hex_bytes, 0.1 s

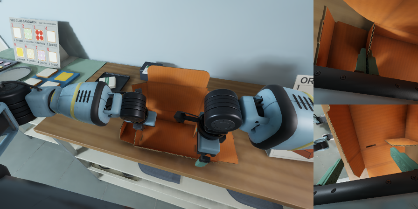R 145 415 215, 3 99 13, 19 -14 97, 110. L -52 460 343, 7 91 42, 98 1 -19, 2. Base. Camera 492, 0 71 70, 100 0 0

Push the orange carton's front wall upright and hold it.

7F685A80E800800800000800800800800800800FFF800800800
